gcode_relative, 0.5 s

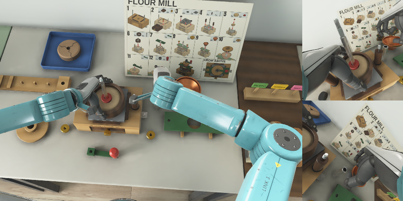R 520 -136 129, 0 0 -100, 100 0 0, 29, tips 16 16 107, 16 78 107, 6 44 74. L 478 34 120, 0 -43 -90, -100 0 0, 96, tips 15 14 122, 21 -111 121, 4 -107 125. Base. Camera 119 -123 918, 42 1 -91, 6 -100 2

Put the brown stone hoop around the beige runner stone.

T1 G91 G1 X0.0 Y0.0 Z0.0 A0.0 B0.0 C0.0 S59.1
T1 M100 (thumb) 1.2 -18.4 16.8
T1 M100 (index) 3.0 21.5 17.5
T1 M100 (middle) -2.2 24.8 43.4
T2 G91 G1 X0.0 Y0.0 Z0.0 A0.0 B0.0 C0.0 S92.8
